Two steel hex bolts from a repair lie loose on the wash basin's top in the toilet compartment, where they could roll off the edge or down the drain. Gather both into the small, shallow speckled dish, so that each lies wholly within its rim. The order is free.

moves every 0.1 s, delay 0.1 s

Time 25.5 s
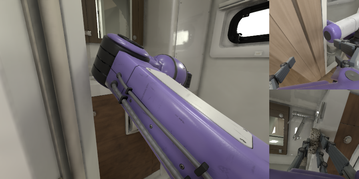C515 R520528425455509589503600491028e491503311 L433499229535545582592500461128e371545174

hold
hold
R500500500500500500520
hold
hold
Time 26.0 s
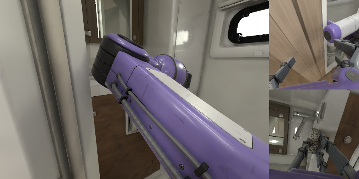C515 R520528425455509589503600491028e491503311 L433499229535545582592500461128e371545174

hold
hold
hold
hold
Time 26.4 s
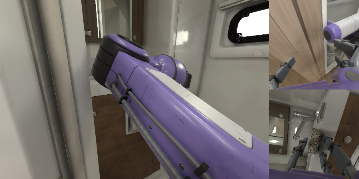C515 R520528425455509589503600491048e491503311 L433499229535545582592500461128e371545174

hold
R506501496498499500520
R512501491498498500500
R518500488499497499500
R520498487501495497500
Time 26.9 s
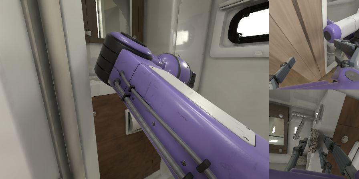C515 R524528422453511588503599489049e492502311 L433499229535545582592500461128e371545174

R520494489503495490500
R519490494504495482500
R517484499507495474500
R516482503509494468500e506508508
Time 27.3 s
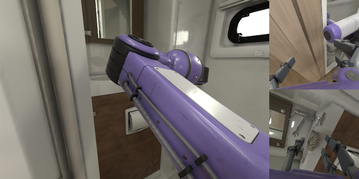C515 R532524418450517585524597495068e497502315 L433499229535545582592500461128e371545174

R514483507509493466500e508510510
R512484511510492467500
R508488515510490467500
R504491518510488467500
